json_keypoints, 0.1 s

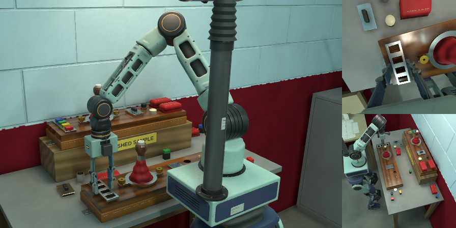R 315 279 89, -1 0 -100, 2 -100 0, 45. Base. Camera -784 778 751, 77 -55 -32, -57 -82 3
{"arm": {"points": [316.6, 279.2, 209.4, 314.7, 311.2, 89.4, 315.7, 246.7, 89.5]}, "base": [0.0, 0.0, 0.000]}

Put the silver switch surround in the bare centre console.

{"arm": {"points": [319.6, 278.9, 208.9, 318.0, 306.1, 88.9, 318.4, 251.2, 89.0]}, "base": [0.0, -0.1, 0.000]}
